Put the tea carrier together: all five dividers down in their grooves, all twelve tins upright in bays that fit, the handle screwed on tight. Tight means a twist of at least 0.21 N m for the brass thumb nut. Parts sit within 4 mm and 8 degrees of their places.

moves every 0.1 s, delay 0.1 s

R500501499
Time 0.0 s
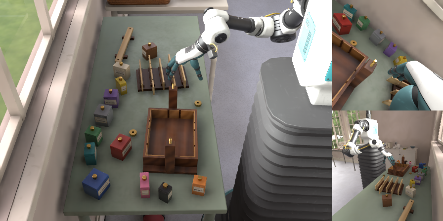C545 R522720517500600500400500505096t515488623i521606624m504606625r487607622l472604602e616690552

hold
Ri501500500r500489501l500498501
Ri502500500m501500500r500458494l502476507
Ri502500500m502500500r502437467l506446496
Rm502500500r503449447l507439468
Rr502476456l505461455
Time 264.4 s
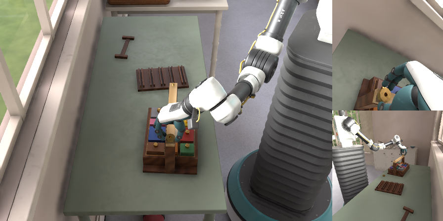C545 R508714436500600500402500519029t514524625i524568625m506568625r490541557l478541552e583686489

R501500500500446500500t501500499r500499506l501499503
R501500500499445500500i500501500
R501500500499445500500l500500502
R501500500499445500500r500500502
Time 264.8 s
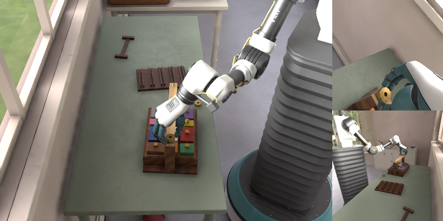C545 R508714437500600501415500448029t515524624i524568625m506568625r490540563l479540556e580694504

R501500500500445500500r500500502
R502500500500445499500r500500502l500500502
R501500500500445499500
R501500501500446499500
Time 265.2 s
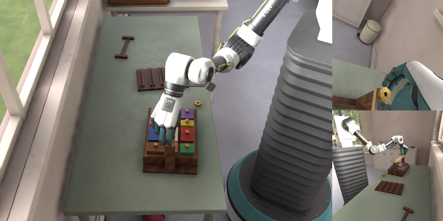C545 R508714437499600501472501404030t515524624i524569625m506568625r490540565l478540558e568691514

R501500501499450499500l501500501
R501499500499455498500t500504500i500496500m500495500
R501499500500464498500
R501498500500476499500t500504500i500495500m500495500
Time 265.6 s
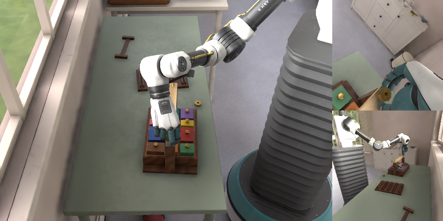C545 R508714436500600500536500407026t515526624i524567625m506566625r490540566l479540559e557680510

R502499501500494500500t500499500i500495500m500499500
R502500501500510500500t500501500i500499500m500499500
R502500501500526500500t500506499i500499499m500497499
R501500501500538500500t501511498i499497499m500495498r500500497l500500497
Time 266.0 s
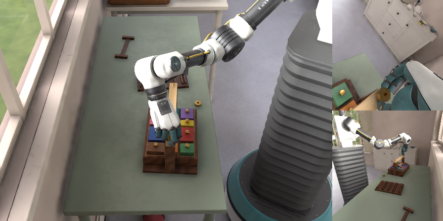C545 R508714436500600500540500408025t515525624i524565626m506564626r490540566l479540559e556676506

R501501501500547501500t501509498i499497499
R501501500500552501500i499496499m500494498r500500497
R502500500500554500500t501508498i499495499m499493498r500500497l501500498
R502500500500555500500t501510498l501501498
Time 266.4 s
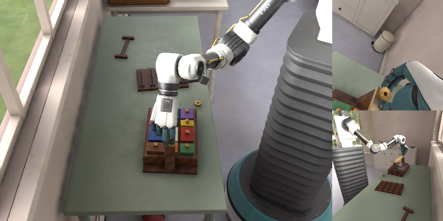C545 R508714437500600500478500403022t515528624i524565625m507564626r490540563l479540556e563687515

R501500500500555500500t501511497i499494498m499492497r500500497l500501498
R501500500500555501500m500493497r500500497l500500498
R501500500500555501500i500495499l500500498
R502500500501555500500t501512497r499501498l500501498
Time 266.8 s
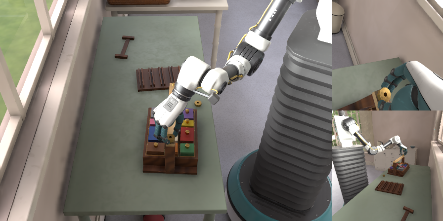C545 R508714437500600500418500443022t515527624i523564625m506563626r491540559l479540554e576694509

R502500500501555500500
R501500500501555500500
R501500500501555500500r500501499l500501499
R501500500501554500500
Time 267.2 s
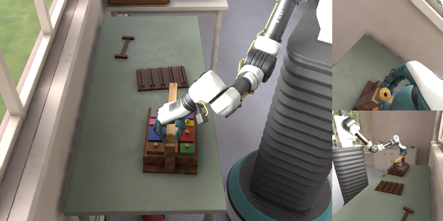C545 R508714437500600499401500513021t515527624i524563625m506564625r490541558l478541552e583690495

R502500500501552500500
R502500500501546500500r500501499
R502499500501536500500
R501499500500525499500
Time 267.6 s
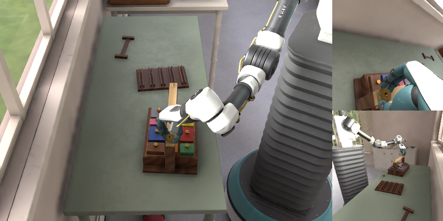C545 R508714437499600500425500566021t514527624i524563625m506564625r490542557l478542551e580676481

R501500500500514499500
Rt504512497r500501499
hold
hold
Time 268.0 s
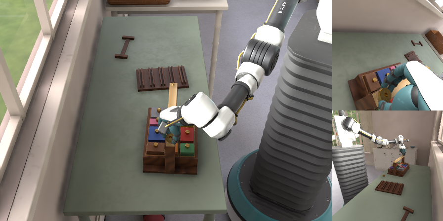C545 R508714437499600500443499582021t514527624i524563625m506564626r490543556l478542551e577668476

R502500500500492499500t502506499i499498500m500496499
R502500500500484499500t499500500i500499500m500500501r500499500
R502500500500471499500t499498500i500502500m500502500
R501500500500461499500t499496500i500504500m500504500
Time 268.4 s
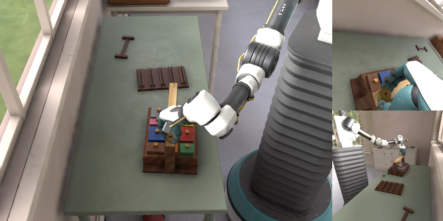C545 R508714436500600500432500573023t515526624i524564626m506565626r490542556l478542551e578672478

R502501501500453500500m500503499
R502501501500448500500i500502500
R502501501500445501500t500501500i500502500m500502500r500498503l501498503
R501500501500445501500m500501500r500499506l500499503
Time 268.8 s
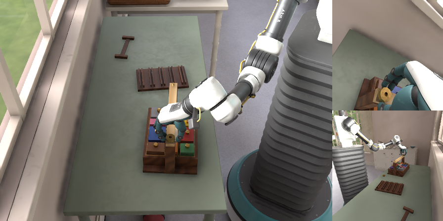C545 R508714436501600500402501517030t514523624i524567626m506568625r490542556l478542551e583686489

R501500501500445500500t501502500r500499505l500499504
R501500500500445500500t501501500l500499502
R501500500500444500500r500501504l500499502
R501500500500444500500l501498503
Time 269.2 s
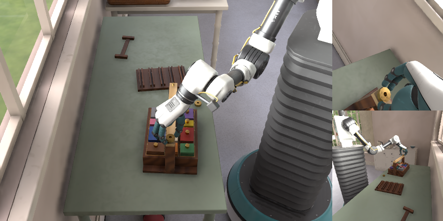C545 R508714437499600501416500446029t515525624i524569626m506569626r490540562l478540555e580694504

R501500500500444499500l501499504
R502500500500444499500r500500502l501499502
R501500500499445498500r500499501l500500501
R501499500499445498500l500500501
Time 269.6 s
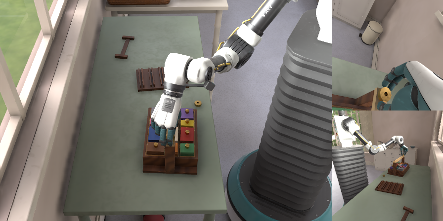C545 R508714437499600501475501403029t515525624i524569626m506569626r490541565l479539559e567690514

R501499500499448499500
R501499500500453499500t500505500i500494500m500494500
R501499501500465499500
R502499500500476499500t500505500i500493500m500494500
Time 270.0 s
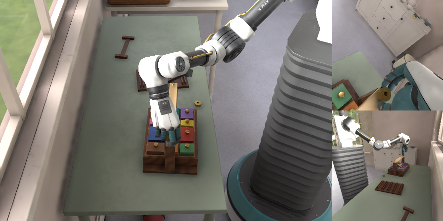C545 R508715436499600500534501406027t515526624i524568626m506568626r490540566l479539560e557679509

R502500501500494500500t500500499i500499499
R502500501500510500500t500505499i499495499m500498499l500500499
R501500502500527500500t500511497i499494498m500497498r500500498l500501498
R501500502500538500500t501514497i499492498m500495497r500500497l501500497
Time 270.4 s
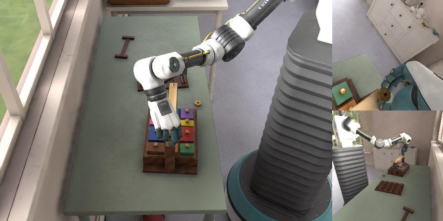C545 R508714436500600500543500410023t514527624i524565626m506564626r490540566l479539559e556675505

R501500501500547500500t503511497i499494498l501500497
R502500500500553500500i498493498r500500497l501500497
R502500500500556500500t504511498i498492498m500494498r500500497
R502500500500556501500l500500498
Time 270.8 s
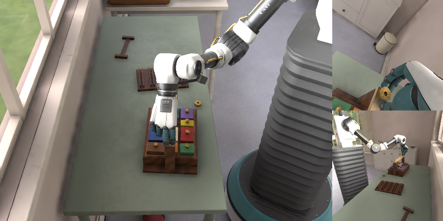C545 R508714437501600501481501402021t514529624i524565626m506564625r491540562l479539556e562687515

R502500500500555501500r499500497l500500498
R502500500500556501500
R502500499500556501500t504511497r500501497l500501498
R502500499501556501500
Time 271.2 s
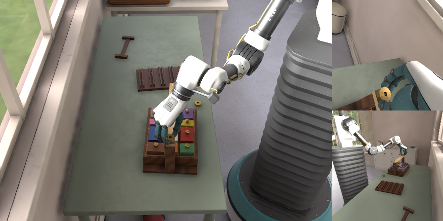C545 R508714437501600499419500441021t514529625i524565626m507563625r490540559l479539553e576694510

R502500499501556500500
R501500499501556500500r499501499l500501499
R501500499501556500500
R502500499501556500500
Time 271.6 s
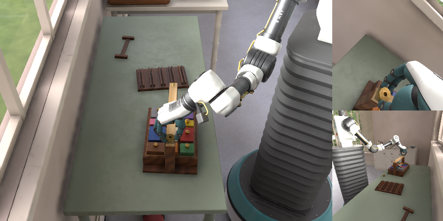C545 R508714437501600499401501512021t514528625i524564626m506563625r490541557l478541552e583690495

R502499499501552500500m499496499r500501499l500501499
R501499499501547500500
R501499499501535500500
R501499499501524500500t504509498i499495499m500497499
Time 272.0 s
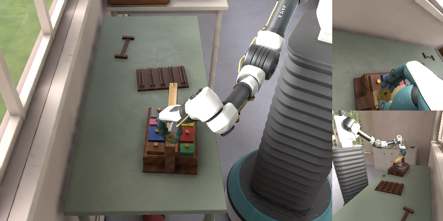C545 R508715437500600500429500571021t514528624i524564626m506563625r490542556l478542551e580676481

R501499500500507500500t502503499i500498499m500499499
R501499500500490500500t500499500i500501500m500501500
R501500500500473500500t501497500i500503500m500503500
R502500499501461500500t501496500i500505500m500505500
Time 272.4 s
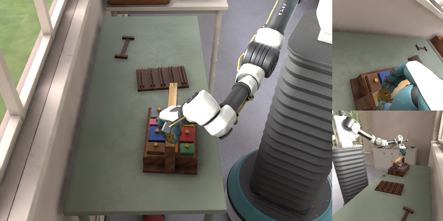C545 R508714437500600500432500574024t513526624i524565626m505564625r490542556l478542551e578672478

R502500500500452500500
R502500501500447500500t500499500i500504500m500503500r500499501l500499501
R502500501500444500500t500501500i500501500m501501500r500499504l500500503
R501500501500445500500m501501500l500499503
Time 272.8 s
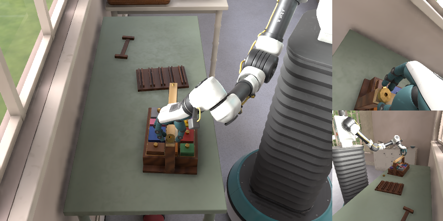C545 R508714437500600500402500518032t514523624i524570626m505568625r490542557l478541551e583687490

R501501500500445500500t501501500r500499507l501498506
R501501500500444500500
R502500500500445500500r500499505l500500503
R501500500499444500500r500500502l500500502
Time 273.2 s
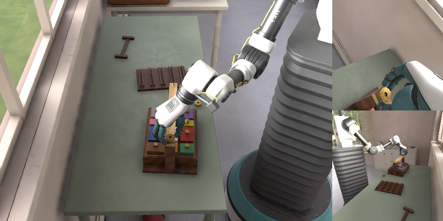C545 R508715437500600501411501454031t515524624i524570626m506569625r490540563l478539557e580694504

R501500500499444500500r500500502
R501500501500444499500t500501500
R501500500500444499500l501500501
R501499500500445499500
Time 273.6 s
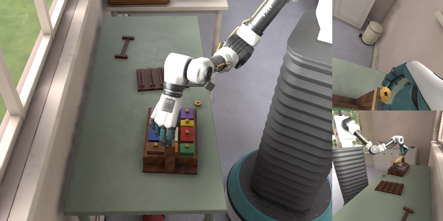C545 R508715437499600501476501403030t515525624i524570626m506569625r490540566l478539559e567690515

R501500500499449499500
R501499500499455498500t500505500i500493500m500495500
R502499500500464498500
R502499500500476499500t500502500i500493499m500495500
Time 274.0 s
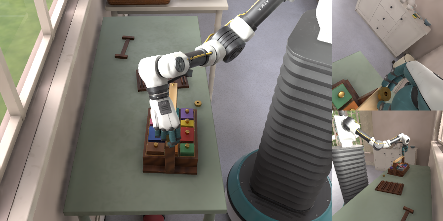C545 R508715436499600500534500406028t515526624i524568626m506568625r490540566l479539559e557679509

R502499501500494500500t500499500i499497499m500495500
R502500501500510500500m500495499
R502500502500525500500t500503499m500499499
R501500502500536500500t501508498i500496499m500498499r500500499
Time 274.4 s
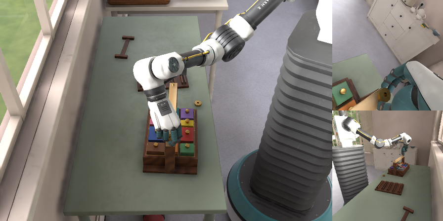C545 R508714436500600500544500410024t515525625i524564626m507563626r490540566l479539559e556675505

R501500502500545500500t502513497i499495499m500496498r500500497l500500497
R501500500500550501500t502514497i499493498m499493497
R501500500500552501500t502512497r500500497
R501500500500552500500i499492498r500500497l501501498
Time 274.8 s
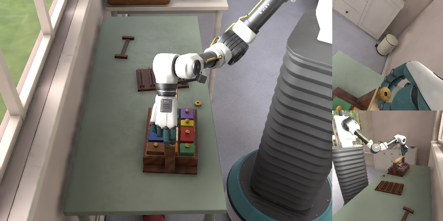C545 R508714437500600500485500401022t515528624i524564626m506564625r490540564l479540557e562686515

R501500500500552500500r500500497l501501498
R501500500500552501500r500500497l501501498
R502500500500549501500r500500497l500500498
R502500500501543501500
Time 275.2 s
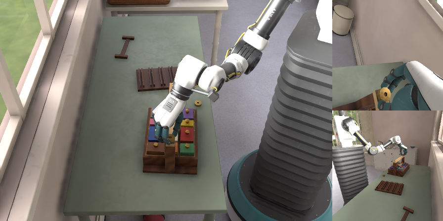C545 R508714437500600499425500434022t515527624i524563626m506563625r490540560l479541554e574694511

R501500500501534500500r500501497l500500498
R501500500501524500500
R501500500500512500500
Rt502509498i499496499m500496499r499501499l500501499
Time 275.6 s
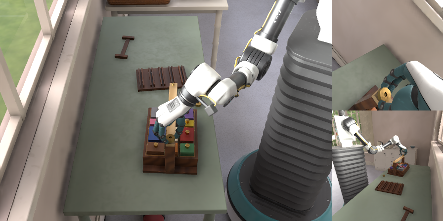C545 R508715437500600500405500470022t514527624i524563626m506563625r490541557l479541552e581694502

R501499500500501500500
Rr500502499
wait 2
R501500500500507500500t503512497i499494498m500494497
R501499500500515500500t503518495i498491497m500491496r499500501
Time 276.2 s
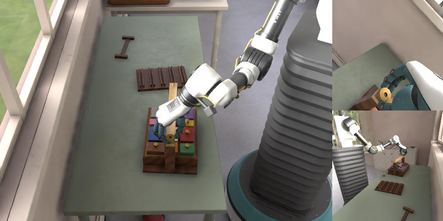C545 R508714436500600500404500472022t514527624i524563626m506563626r490543556l478542551e582693501

R501499500500521500500t504523493i498489496m500489495r499500500
R502499500500524501500t503522494i498490497m500490496
R501499500500525501500
R501499500501526500500t504521494
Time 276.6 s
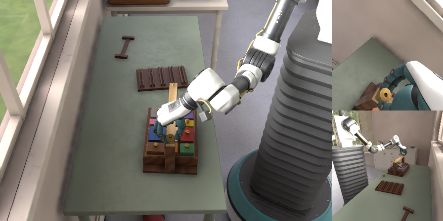C545 R508714436500600500400500496021t514527624i524562625m506563625r490543557l478542551e583691496

R501499501501526500500
R502499501500526500500
R502499501500525500500t506524492i498490496m499488495
R501499501500525500500t507527491i498488496m499486494
